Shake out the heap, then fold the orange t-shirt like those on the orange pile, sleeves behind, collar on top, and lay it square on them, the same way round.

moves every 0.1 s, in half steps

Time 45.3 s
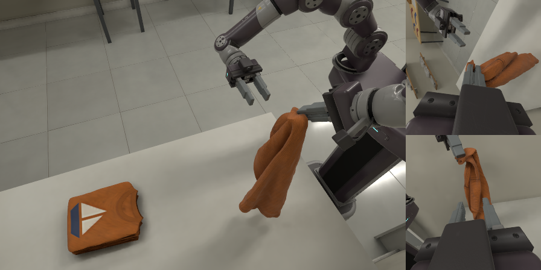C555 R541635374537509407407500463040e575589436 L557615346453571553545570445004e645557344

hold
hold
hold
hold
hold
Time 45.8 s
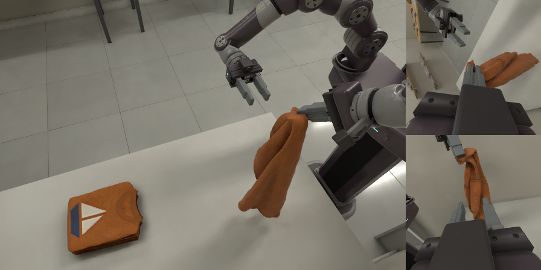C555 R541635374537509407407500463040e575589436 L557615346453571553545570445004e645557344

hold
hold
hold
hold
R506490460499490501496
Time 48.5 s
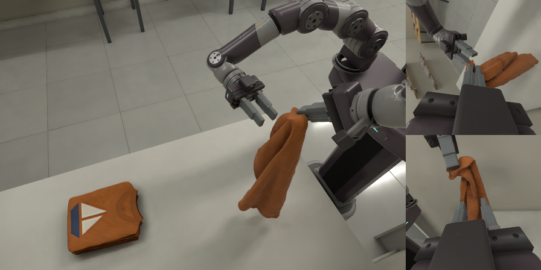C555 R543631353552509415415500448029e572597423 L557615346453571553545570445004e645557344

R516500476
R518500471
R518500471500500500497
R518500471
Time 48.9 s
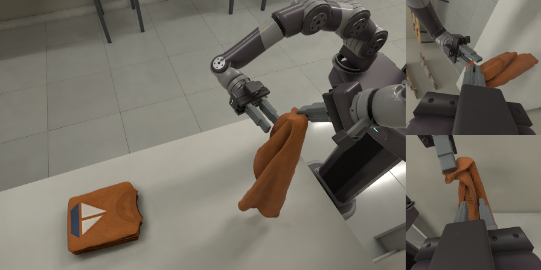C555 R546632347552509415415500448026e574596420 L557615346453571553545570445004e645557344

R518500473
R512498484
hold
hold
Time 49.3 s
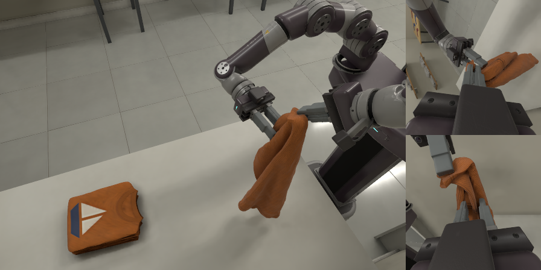C555 R549632343552509415415500448026e575596418 L557615346453571553545570445004e645557344

R502498504
hold
hold
R504496501
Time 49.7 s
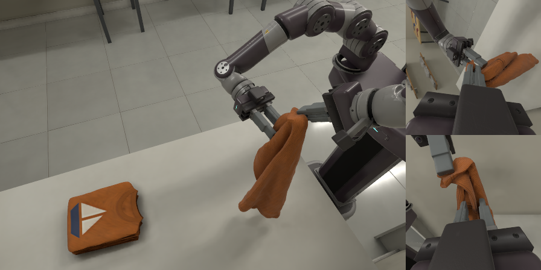C555 R548632343552509415415500448026e575596418 L557615346453571553545570445004e645557344

R506496503
hold
hold
hold
hold
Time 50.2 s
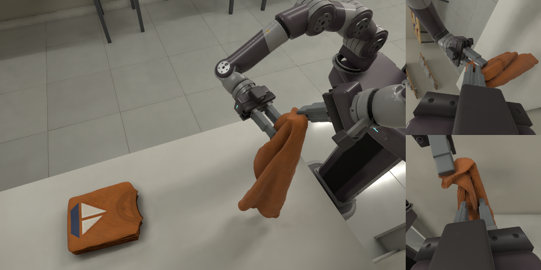C555 R549631343552509415415500448026e575595418 L557615346453571553545570445004e645557344

R501498501499500501474
hold
hold
hold
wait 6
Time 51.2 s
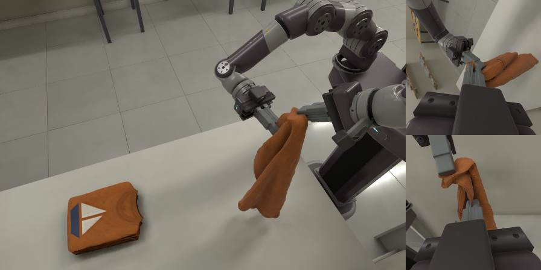C555 R549631343552509415415499448002e575595418 L557615346453571553545570445004e645557344

R495470520 L501492501
R486444536 L501484501
R485434543 L503482503
R485432543 L503482503
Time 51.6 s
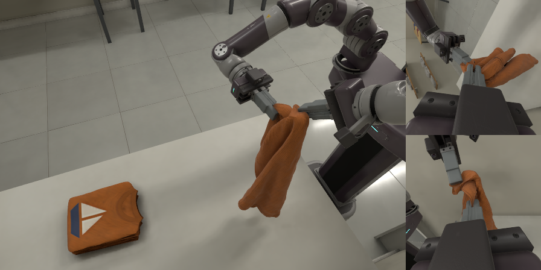C555 R546620350552509415414499448002e576591422 L557612346453571553545570445004e646557344

R485432540 L503482503
R485438538 L501484501500500500510
R491462525 L503490500500500500509
R499486510 L503496500500500500512
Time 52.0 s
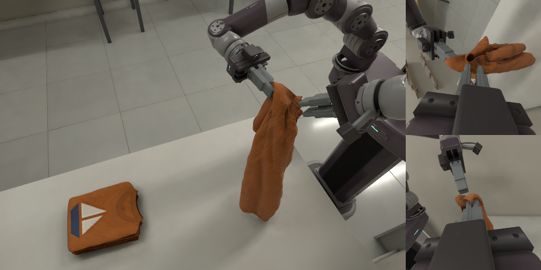C555 R543610357552509415415499448002e576588426 L557610346453571553545570445013e646557344

hold
hold
hold
L501498501500500500514
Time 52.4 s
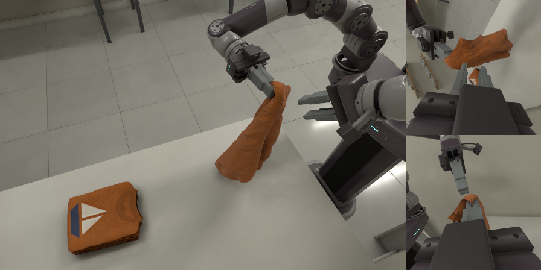C555 R543610357552509415415499448002e576588426 L557610346453571553545570445039e646557344

hold
R501498501 L506496500
R496490513 L515482489
R490480526 L524466476
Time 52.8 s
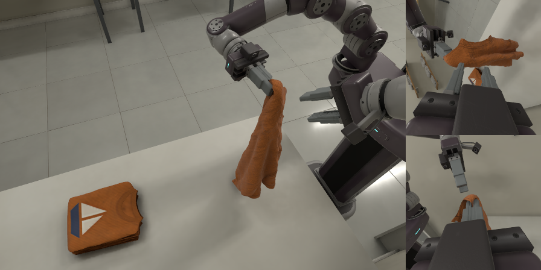C555 R541609358552509415415499448002e576588427 L558607344453571553545570445040e647557344

R488474532 L528458472
R487476529 L528462474
R493484520502504504500 L522484485509492492500
R498492511502510510500 L512508495519484485500
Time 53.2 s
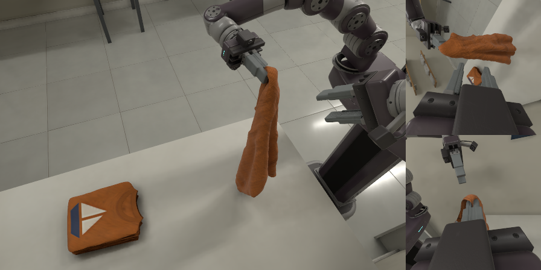C555 R539605363549511414413498450002e575587430 L563602339454570554550571450040e650556343

R500496506503512511500 L508518500523482483500
R500496506503514511500 L510518501523482483500
R502496507503514511500 L510516501522480482500
R503496508504514514500 L510516501522480482500
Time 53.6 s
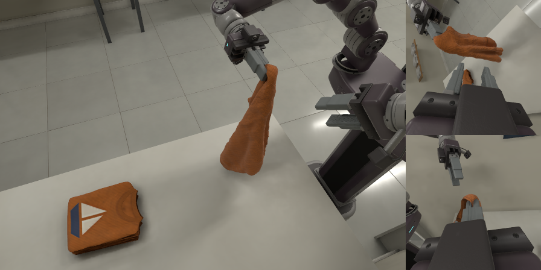C555 R538605364541516410410492458002e580581432 L564606339455567559563571469040e649556342

R500496508504512514500 L510516501523480483500
R500496508505512512500 L510516501523482483500
R500496508505514512500 L508518500523482483500
R502496507503512511500 L508516500522482485500
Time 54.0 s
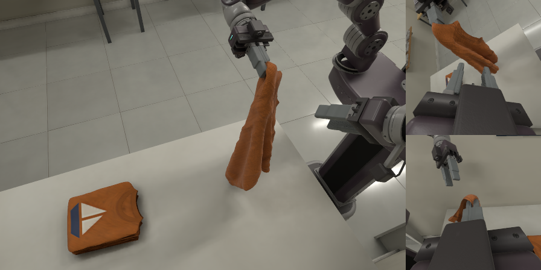C555 R538604366528523407407483468002e586574435 L566610339454561564577564494040e648557340

R502496504502506507500 L508508500512488489500
L504500501504496496500
hold
hold
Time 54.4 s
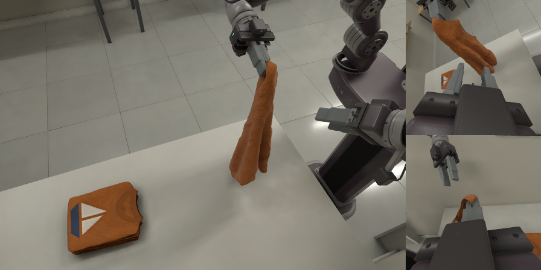C555 R538604366527524407407482469002e588573435 L567611339454561565579561499040e648557340

R503498503500502500500
hold
L506498503
L506498503
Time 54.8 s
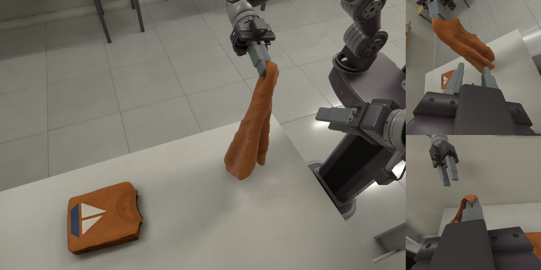C555 R538604367526524406407482470002e588572435 L567611339454561565579561499040e648557340

hold
hold
hold
R502496504500506506500 L506506500509492492500
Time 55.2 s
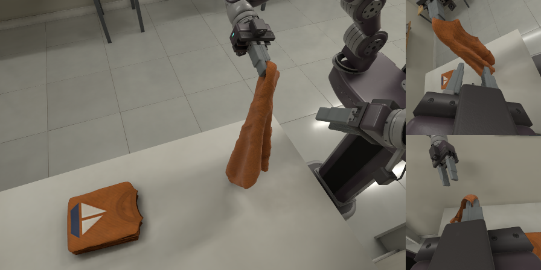C555 R538604367525524406406481470002e588573435 L567611339454560565579561500040e648557340

R500494506502510510500 L508514500520484486500
R502494507503512511500 L511516499523480483500
R500496508505514512500 L511516499523480483500
R500496508504514514500 L508516500523482483500
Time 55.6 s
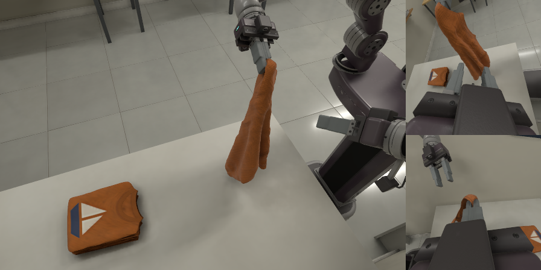C555 R537604368514528405406473479002e594568437 L569615339451555568585548522040e648557339

R500494508504514514500 L507516501523480480500
R499494510503512511500 L507516498522480482500
R501494511503512511500 L508516500523482483500
R500494508503514511500 L508516500523482483500
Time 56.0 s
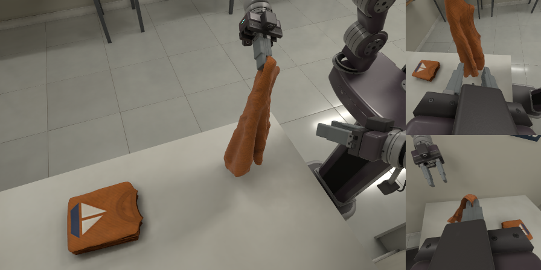C555 R537603370503531405407466486002e600564438 L570618338449550570586533539040e647558337

R500494508505514512500 L508516500523480483500
R500494508504512514500 L508516500523480483500
R502494510503512511500 L508516500522480482500
R499494510503514511500 L507518498522480482500
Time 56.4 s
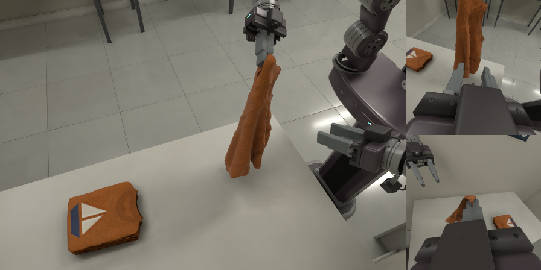C555 R536602372490534406410457495002e606561439 L571623338444545570581510558040e647559335

R499494510505514512500 L507522498522482485500
R498492511512514514500 L503540503518490495500
R496490513518514516500 L496560507514498505500
R495488512522514517500 L492570509510500509500
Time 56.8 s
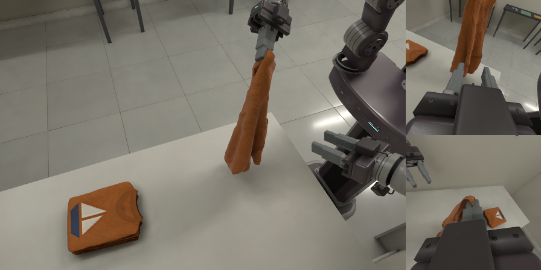C555 R535601374476541412415448499002e613558440 L571633338441536572577500563040e643562330

R493488510524514516500 L493572507510500509500
R494488513524514516500 L495572509512500511500
R495486514522514517500 L495572509512500511500
R497486516522514517500 L495572509510500509500
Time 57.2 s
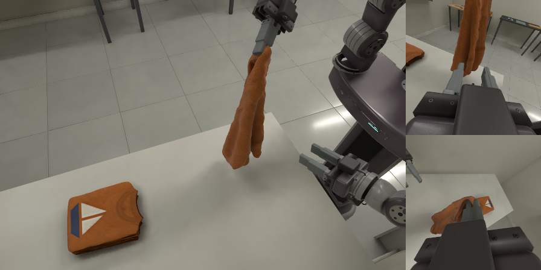C555 R534599376463551422421439498002e620556440 L569647340439526575577500563040e632574321

R494486516522514517500 L495572509510500509500
R495486514522516517500 L495572509512498511500
R496488513521514516500 L495566509510498509500
R498490509513508509500 L497538506
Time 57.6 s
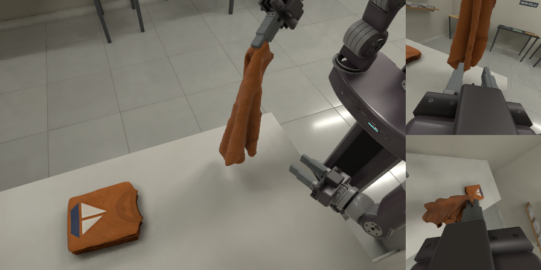C555 R532596379448557437429429494002e626554441 L567665342437514577577500563040e622590312

R500496506 L502510504501500501500
hold
hold
L501498501
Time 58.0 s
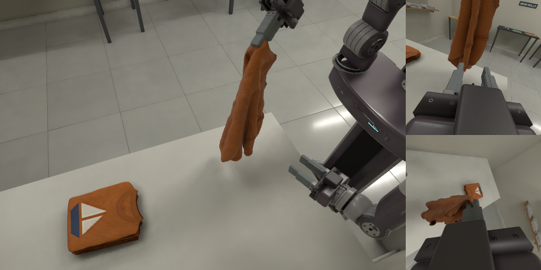C555 R532596380448558438429429494002e627554441 L567665342437514577577500563040e621592312

hold
L500498500
L500498500
hold
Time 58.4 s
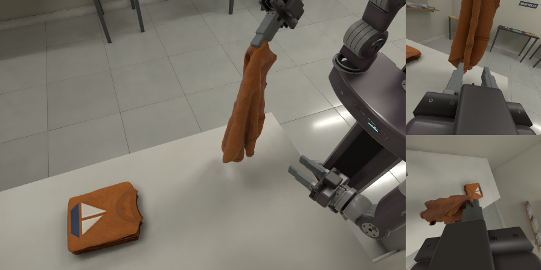C555 R532596379448558438429429494002e627554441 L567665342437514576577500563040e621592312

L501498501
hold
hold
hold
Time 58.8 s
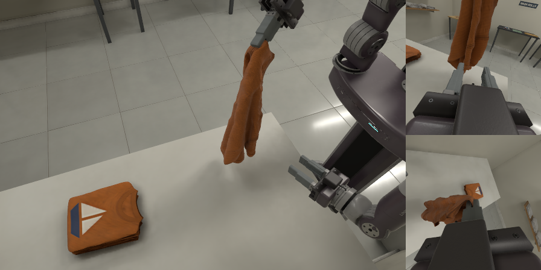C555 R532596379448558437429429494002e627554441 L567665341437514576577500563040e621592312

hold
hold
hold
hold
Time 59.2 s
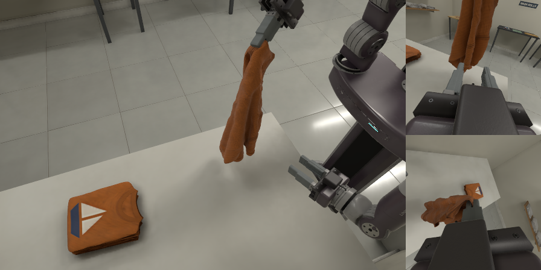C555 R532596379448558437429429494002e627554441 L567665341437514576577500563040e621592312

hold
hold
hold
hold
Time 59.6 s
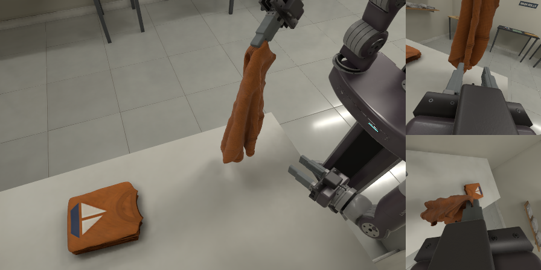C555 R532596379448558437429429494002e627554441 L567665341437514576577500563040e621592312

hold
hold
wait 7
R500498494491510492500 L500496506500494500500
R498496487483518482500 L500496508500486500500
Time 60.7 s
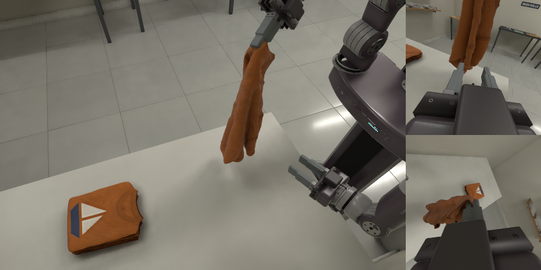C555 R531596378447558438426433500002e626554440 L567665342435514574575500566040e621591312

R498496485480520480500 L500496508500484500500
R496496483479522478500 L502494507500484500497
R496498483479522478500 L503494508500486500500
R498498485480520480500 L503494508500486500500
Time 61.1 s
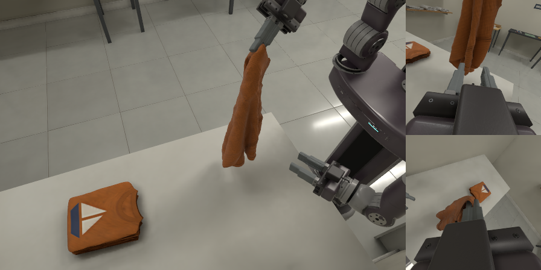C555 R530596374446557438418447522002e624554439 L567664343426514566567500574037e622589314

R496496486480522480500 L500494508500484500500
R496496486480522480500 L500494508500484500500
R498498485479520478500 L503496508500486500500
R498498485479520478500 L503496508500486500500
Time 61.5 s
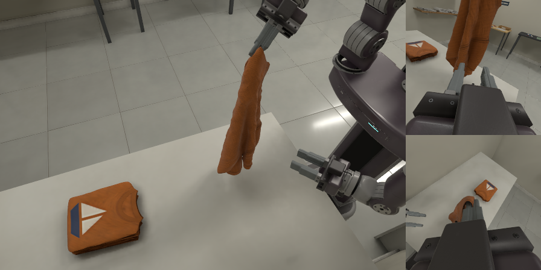C555 R529596371446557438416466542002e623555437 L567663345419514557558500582037e623587317

R498498485480522480500e496502496 L502494507500484500500e492494509
R498496485482520481500 L502494507499486501500
R500498492489512488500 L503496505499492501500
R501498499496504496500
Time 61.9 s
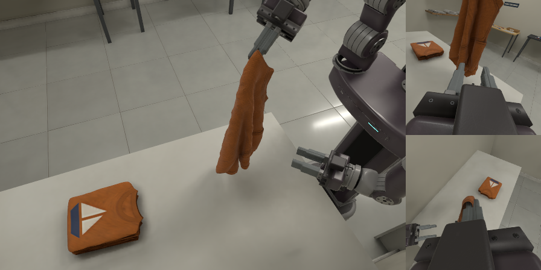C555 R528596368445557439419480555002e621555436 L567663346415514550551500586037e622586319

hold
hold
hold
hold
